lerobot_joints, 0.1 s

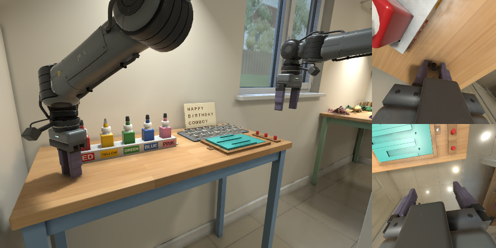R joints -38 -1 2 131 -2 -94 0, 219 -250 180, 0 0 -100, 0 -100 0, 94. L joints 10 16 23 56 -30 -69 -60, 420 479 15, 0 0 -100, -89 -46 0, 30. Torso joints 692. Base. Camera -165 485 269, 81 -55 -22, -56 -83 2
{"right_j1.pos": -37.8, "right_j2.pos": -1.3, "right_j3.pos": 1.5, "right_j4.pos": 131.4, "right_j5.pos": -1.6, "right_j6.pos": -93.6, "right_j7.pos": -0.4, "right_grip.pos": 100, "left_j1.pos": 10.0, "left_j2.pos": 15.9, "left_j3.pos": 22.7, "left_j4.pos": 55.5, "left_j5.pos": -29.8, "left_j6.pos": -68.6, "left_j7.pos": -60.0, "left_grip.pos": 32, "t1.pos": 691.7, "forward.pos": 0.0, "left.pos": 0.0, "turn_left.pos": 0.0}

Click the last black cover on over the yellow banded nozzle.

{"right_j1.pos": -37.8, "right_j2.pos": -1.3, "right_j3.pos": 1.5, "right_j4.pos": 131.4, "right_j5.pos": -1.6, "right_j6.pos": -93.6, "right_j7.pos": -0.4, "right_grip.pos": 100, "left_j1.pos": 9.9, "left_j2.pos": 15.9, "left_j3.pos": 22.7, "left_j4.pos": 55.6, "left_j5.pos": -29.8, "left_j6.pos": -68.6, "left_j7.pos": -60.0, "left_grip.pos": 11, "t1.pos": 691.7, "forward.pos": 0.2, "left.pos": -0.1, "turn_left.pos": 0.0}
